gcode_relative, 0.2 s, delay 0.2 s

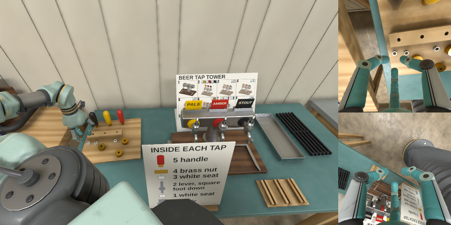R 396 -258 370, 0 0 -100, -79 62 0, 35, tips 0 -25 147, 22 13 147, -22 13 146. L 148 694 81, 0 0 -100, 96 -27 0, 28, tips 0 22 146, 19 -11 147, -19 -11 147. Base. Head 45 42. Camera 82 61 668, 53 52 -67, 71 -71 0

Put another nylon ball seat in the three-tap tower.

T2 G91 G1 X0.0 Y0.0 Z0.0 A0.0 B0.0 C0.0 S28.5
